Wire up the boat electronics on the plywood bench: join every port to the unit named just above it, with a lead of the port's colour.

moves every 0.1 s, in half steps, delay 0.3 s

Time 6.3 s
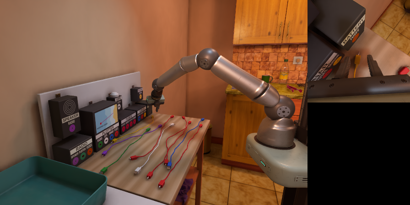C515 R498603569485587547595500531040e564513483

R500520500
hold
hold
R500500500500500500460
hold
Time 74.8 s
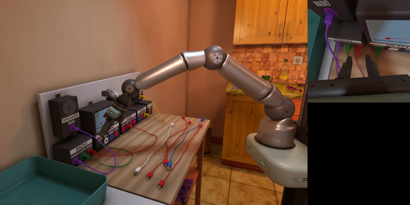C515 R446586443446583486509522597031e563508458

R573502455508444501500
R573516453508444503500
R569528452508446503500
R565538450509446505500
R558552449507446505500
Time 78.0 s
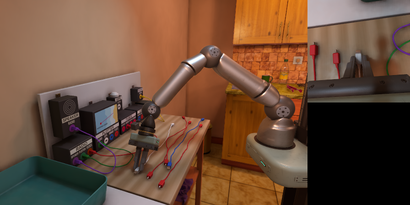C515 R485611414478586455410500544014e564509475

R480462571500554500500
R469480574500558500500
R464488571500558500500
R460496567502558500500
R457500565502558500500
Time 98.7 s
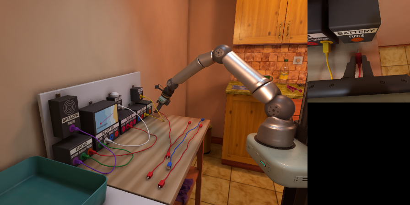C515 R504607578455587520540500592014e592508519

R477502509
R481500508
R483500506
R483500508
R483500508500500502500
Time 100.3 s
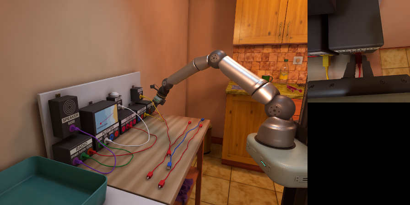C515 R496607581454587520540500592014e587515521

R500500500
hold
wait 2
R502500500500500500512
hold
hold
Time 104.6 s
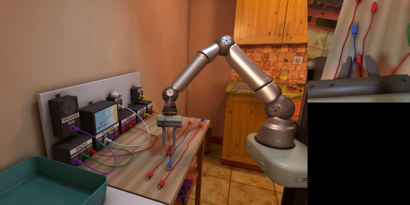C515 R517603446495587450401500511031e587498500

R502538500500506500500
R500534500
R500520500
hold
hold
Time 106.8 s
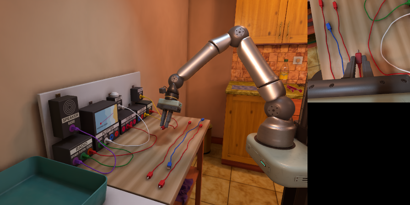C515 R511589471470587460420500560014e602487499

R471482594500556500500
R469488592502556500500
R465496593502558500500
R458510590502556502500
R451524582502554502500
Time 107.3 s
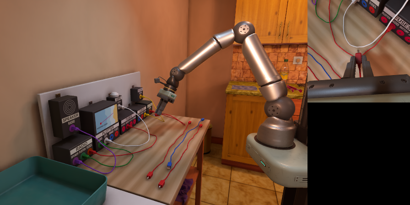C515 R504583497454587481463501593014e606483494

R439548564500554500500
R432568540500552500500
R433578512502546500500
R441576491502538500500
R454562485502524500500
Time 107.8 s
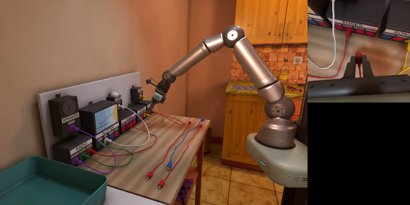C515 R490590519451587507515501599014e593488490

R470542487502512500500
R487520491
hold
hold
hold
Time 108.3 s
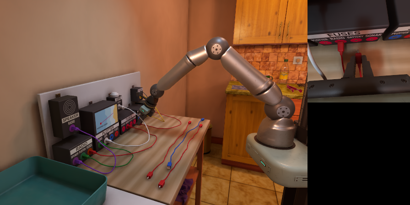C515 R477606518454587520540500592014e572501478

hold
hold
R490502503
R483502508
R481502508
R483498508
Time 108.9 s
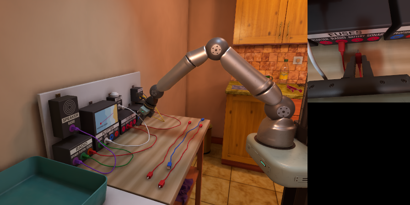C515 R477606517454587520540500592014e571501477

R483498506
R485500506
R485500508500502502500
R485500508
R483500508500500502500
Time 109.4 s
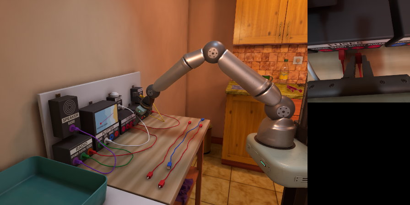C515 R472606520454587520540500592014e569505478

R481502508502500504500
R485502508
hold
hold
R496500502
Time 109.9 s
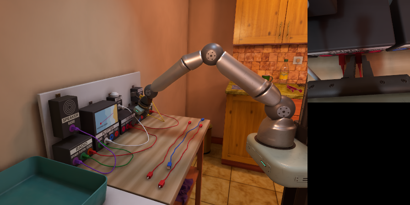C515 R469606521454586520540500592014e567507479

R502500500
R504500500500500502500
hold
hold
R502500500500500500512
hold
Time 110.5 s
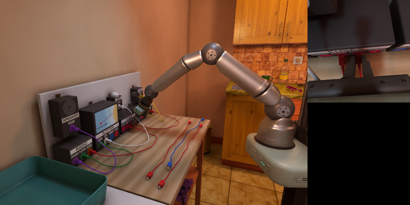C515 R469606521453586521540500592014e567507479

hold
hold
R506492497500502498500
R516476496500504496500
R537464494495510491500
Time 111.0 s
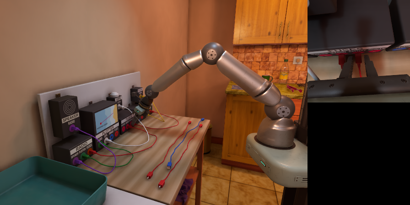C515 R470606521452586521540500592026e568506479

R566460492490524481500
R586462494485536474505
R596468495481544474500
R603476502481548476500
R603482504482552480500
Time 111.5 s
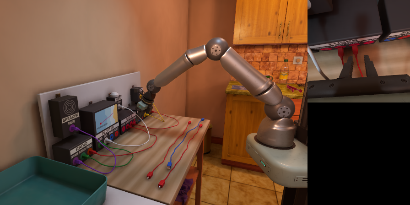C515 R478599519462590521549500587026e572500474

R603486506482556484500
R604490510487556490500
R602492514493558495500
R603496518500558498500
R601500522508556501500
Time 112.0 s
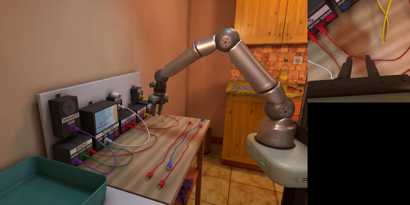C515 R506593520489598515583501555031e580492469

R600504524516556502500
R598508531522554499500
R595514539528550497500
R584522546530546494500
R571534552531540490500
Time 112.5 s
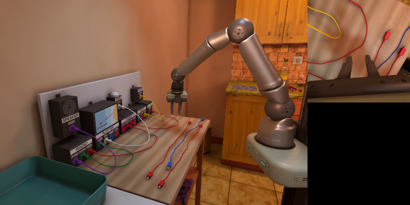C515 R534592525499598522600501504031e591484463

R546540549525530491500
R520540534517518494500
R504530520510510497500
R499514506
hold
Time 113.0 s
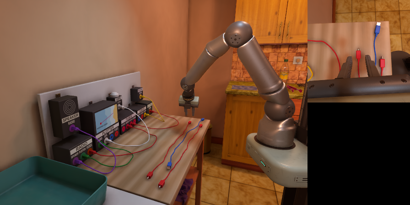C515 R555599537517589543593500464031e583489453

hold
hold
R498520496
R495538495500502498500
R496540497
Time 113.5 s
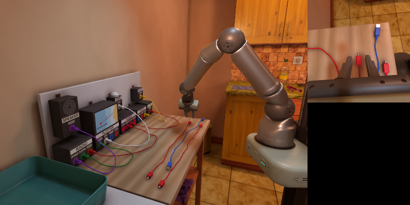C515 R556603540520587546591501460031e578494452

R498534498
R500520500
hold
hold
R500498500500500500469
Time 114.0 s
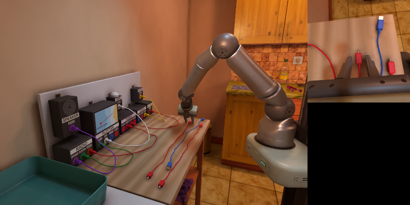C515 R555612539521586546591500459031e572499453

hold
R500500500
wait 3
R498484498500498500500
R493462493500496500500
R478440481500488502500
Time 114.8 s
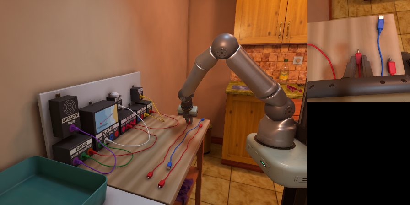C515 R555612539521586546591500459014e572499453

R460424469500478500500
R444420454500468498500
R429428446500464500500
R422438441500462500500
R420446437500458500500
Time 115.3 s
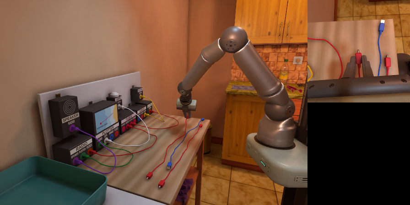C515 R550600535516587548595500468014e580492449

R416454436500456500500
R414462434500456500500
R414470434500454500500
R414476434500454500500
R410484436500454502500
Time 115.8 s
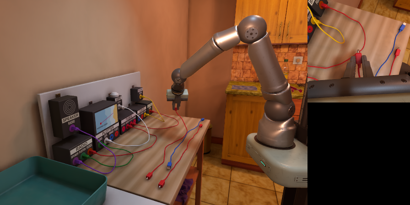C515 R529582518497587550600500506014e593484444

R408492436498454502500
R406500439498454500500
R405510443500454500500
R404530451500456500500
R405548465500456502500
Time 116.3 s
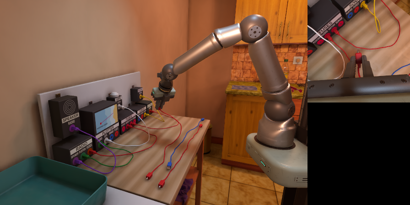C515 R504577499476586544587500549014e593484444

R416570488498458502500
R431584512498462502500
R448588536500468502500
R467582546500474500500
R483562542498482500500
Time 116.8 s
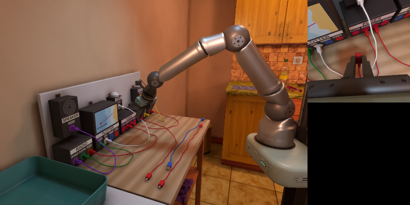C515 R478587488460587530559500581014e578493450

R492540531498490500500
R498520514500496500500
hold
hold
hold
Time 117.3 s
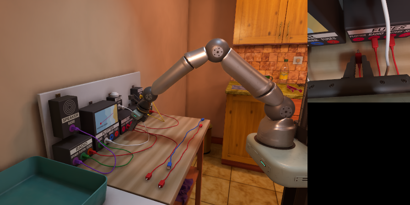C515 R469606498454587520540500591014e568503466

R491500507
R481500510
R479502511
R481500506
R483500506
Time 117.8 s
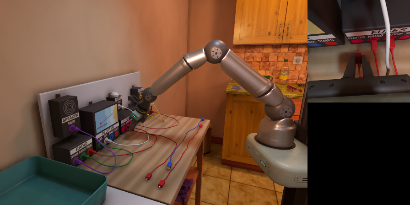C515 R468606499454587520540500592014e567504467

R483500508
R483500508500500502500
R483500508
R481502510502500504500
R479502511503500506500
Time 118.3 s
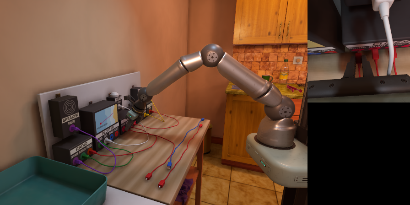C515 R463607501454587520540500592014e564508469

R481502510
hold
hold
R494500503
R502500500
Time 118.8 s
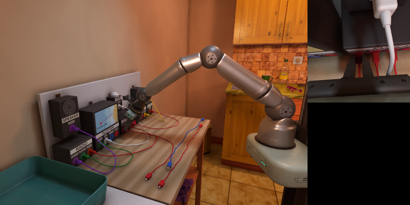C515 R461607502454587520540500592014e563510469

R504500500
hold
hold
R502498500500500500512
hold
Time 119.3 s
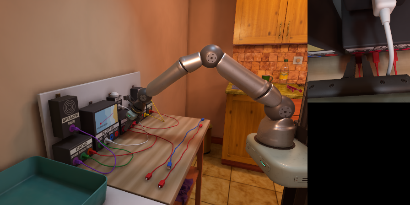C515 R461607502452586520540500592014e563509469

hold
hold
R503492496
R509476491500498500500
R519460470500488500500
R529450438500474500500
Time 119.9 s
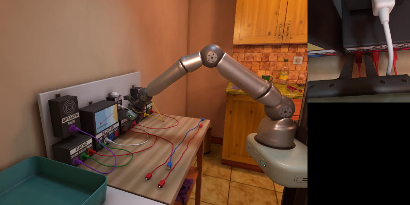C515 R461606502452585520540500592026e564509469

R536452413500464498505
R538464399500456498500
R538476393500450498500
R538484393500448500500
R536492393500446500500
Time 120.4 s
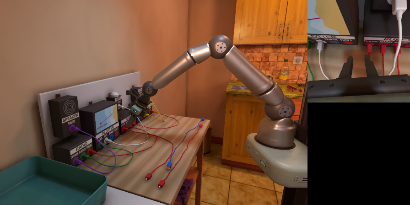C515 R468596489450586512523500597031e573498469

R534496393500444498500
R534500395500444498500
R534502395498444498500
R534506395498444498500
R534508393500446498500
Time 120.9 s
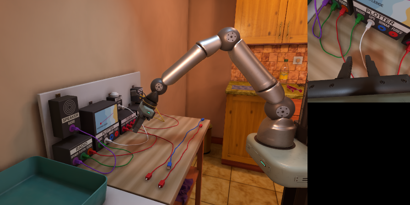C515 R478592459451586487473499596031e582491475

R535512391500448500500
R535518389500448500500
R536524395500452498500
R534532397500458498500
R527536418500470500500
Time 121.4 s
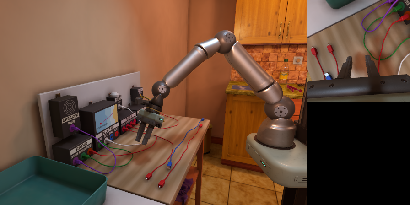C515 R488593429465586464428499569031e579495480

R514534450500482500500
R508524479498492500500
R503512494
R500502500500500500500
R500500500
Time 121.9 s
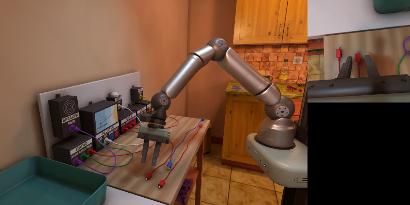C515 R495602405479587455409500541031e570503476

hold
R500504502500502500500
R498512502500506500500
R498522502500508500500
R500532500500506500500
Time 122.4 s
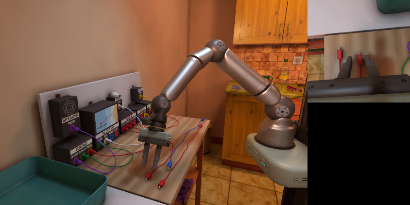C515 R496603404480587454408500540031e569503476

R500534500
R500528500
R500516500
R500506500
hold
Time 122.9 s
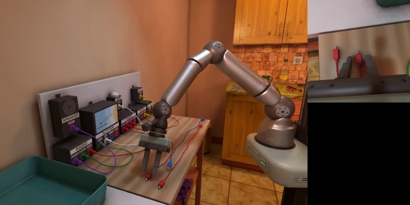C515 R496610405478587455410500544031e567506475

R500500500500500500469
hold
hold
hold
hold
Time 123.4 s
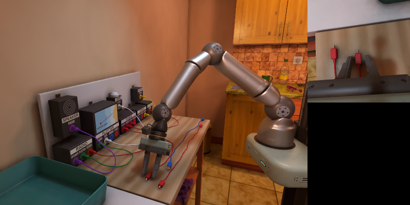C515 R496612405478587455410500544022e566507475

hold
R500484504500502500500
R497466510500506500500
R490448531500518500500
R480440553500530500500
R473446574500540500500
R466460589500546500500
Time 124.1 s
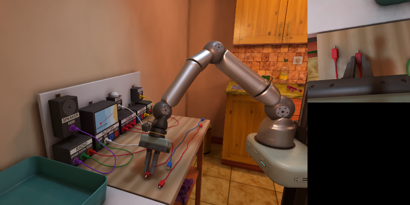C515 R495608406477587456411500546014e568504475

R465472593500550500500
R467480593500552500500
R466486589500552500500
R464490589500552500500
R464496589502554500500
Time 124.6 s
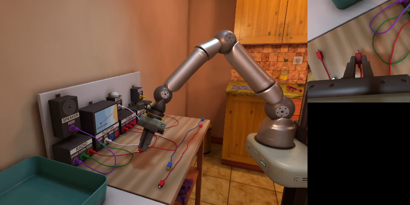C515 R488596427462586468436500577014e579494474

R466500589502554500500
R464504589502552500500
R465510593500552500500
R462518591500552500500
R458524590502550500500
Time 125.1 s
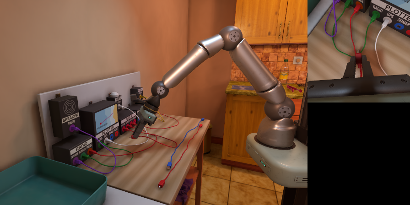C515 R478593452451587491482500598014e581491465

R457538582502544500500
R462546567502536500500
R469542544500522502500
R478534521500510502500
R491518509500504500500
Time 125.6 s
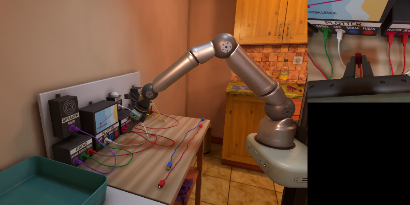C515 R467599476453587514529500596014e571500457

R498506500
hold
hold
hold
hold
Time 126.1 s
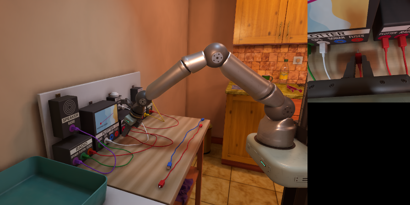C515 R462607483454587520540500592014e564508456

R490500503
R479500509
R477500511
R481500508
R485500508
R485500508
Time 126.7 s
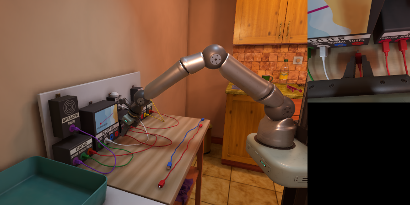C515 R459607484454587520540500592014e563509457

R483500508500500502500
R483500508
R481502508502500504500
R477502511
hold
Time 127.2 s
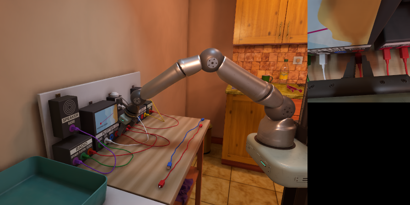C515 R455607486454587519540500592014e560513459

R485502508
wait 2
R494500503
R502500500
R504500500
hold
